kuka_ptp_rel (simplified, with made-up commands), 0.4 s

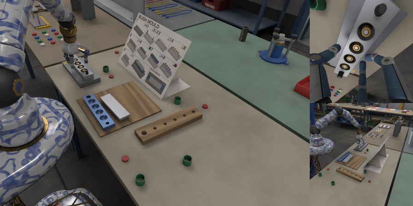R joints -42 50 -2 87 11 36 -137, 472 385 66, 4 15 -99, -98 19 -1, 46, tips 0 -63 146, 13 10 145, -10 10 146. Torso joints 576. Base. Camera -30 -622 707, 58 50 -64, 68 -73 3

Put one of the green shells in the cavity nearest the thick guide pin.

PTP_REL {A1 0.02, A2 -0.29, A3 -3.65, A4 -4.60, A5 1.22, A6 6.65, A7 0.30}
GRIP(87.2)
SET_thumb({thumb_x 0.0, thumb_y 3.6, thumb_z 0.1})
SET_index({index_x 14.8, index_y 7.7, index_z 0.7})
SET_middle({middle_x -19.0, middle_y 9.0, middle_z 0.2})
SET_torso({t1 1.4})
